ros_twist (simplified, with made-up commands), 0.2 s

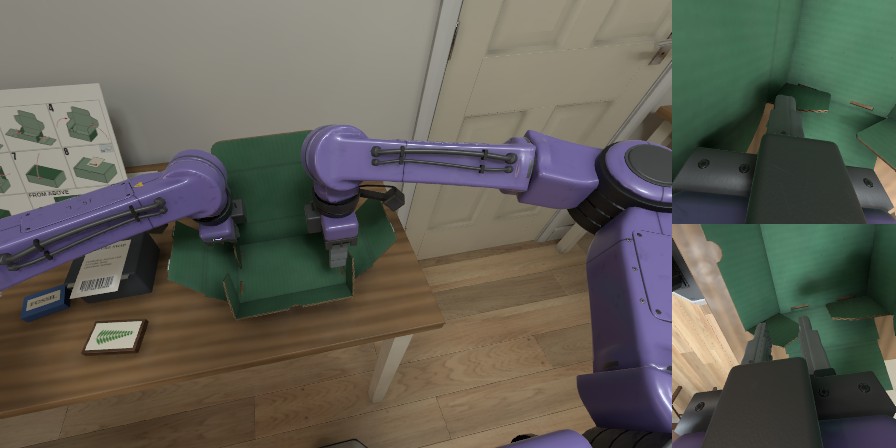R 453 -84 106, 1 1 -100, 100 -1 1, 33. L 559 105 78, 36 0 -93, -93 0 -36, 0. Base. Camera 124 -16 568, 64 -13 -76, -21 -98 0

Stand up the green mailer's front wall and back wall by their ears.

right_twist: {linear: {x: 0.031, y: -0.046, z: -0.041}, angular: {x: 0.00, y: 0.00, z: 0.00}}
right_gripper: {position: 0.033}
left_twist: {linear: {x: 0.000, y: 0.000, z: 0.000}, angular: {x: 0.00, y: 0.00, z: 0.00}}
left_gripper: {position: 0.000}
cmd_vel: {linear: {x: 0.000, y: 0.000}, angular: {z: 0.00}}
